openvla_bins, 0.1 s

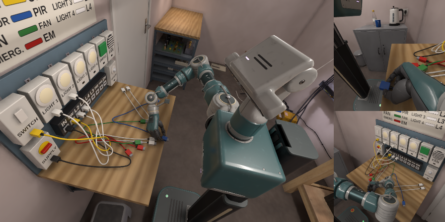R -23 144 874, 45 78 44, -38 61 -70, 9, tips 15 29 124, 16 63 126, 6 44 74, -10 40 66, -21 39 59. Base. Camera 738, 15 -69 -71

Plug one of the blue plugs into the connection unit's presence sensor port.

128 128 128 128 128 128 0 129 133 124 129 123 124 128 128 128 128 128 128 128 128 127 128 128 128
